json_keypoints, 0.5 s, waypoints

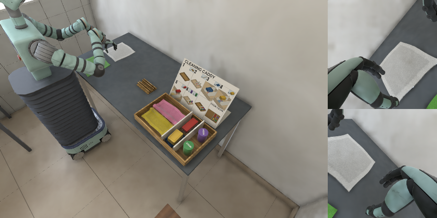R 499 -88 951, 0 0 -100, 100 -2 0, 54, tips 13 6 104, 18 72 106, 4 73 105. L 505 87 951, 0 0 -100, -100 3 0, 54, tips 13 -6 104, 18 -73 105, 4 -73 105. Base. Camera -50 -1376 1858, 41 47 -78, 76 -65 0
{"right": {"points": [499.8, -87.5, 1070.7, 462.5, -87.3, 950.8, 536.5, -88.5, 950.6], "thumb": [12.9, 5.8, 104.5], "index": [17.6, 72.2, 105.7], "middle": [3.6, 72.7, 105.4]}, "left": {"points": [504.6, 87.2, 1070.9, 467.5, 88.3, 950.9, 541.7, 86.3, 950.9], "thumb": [12.6, -5.9, 104.5], "index": [17.8, -72.6, 105.3], "middle": [3.6, -72.7, 105.0]}, "base": [0.0, 0.0, 0.000]}

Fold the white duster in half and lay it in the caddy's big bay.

{"right": {"points": [628.0, -35.0, 974.8, 590.9, -36.1, 854.9, 665.0, -34.9, 854.8], "thumb": [12.9, 5.9, 104.5], "index": [17.6, 72.4, 105.7], "middle": [3.7, 72.9, 105.4]}, "left": {"points": [624.8, 139.8, 975.2, 587.7, 138.6, 855.2, 661.9, 139.9, 855.2], "thumb": [12.7, -6.8, 104.4], "index": [17.7, -72.8, 105.3], "middle": [3.7, -72.9, 105.0]}, "base": [0.1, 0.1, 0.000]}
